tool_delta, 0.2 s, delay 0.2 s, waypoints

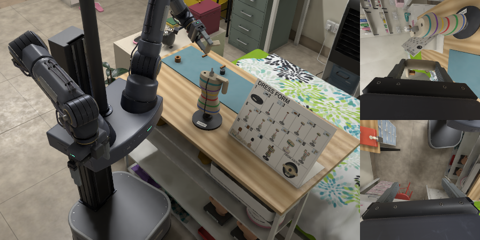R -232 887 744, 0 100 0, 55 0 83, 110. L 157 989 1573, 58 44 -68, -14 88 45, 72. Base. Camera 1320, 2 68 73, 100 -3 0

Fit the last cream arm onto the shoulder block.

R500500500 L565473497532549507490 B499500500
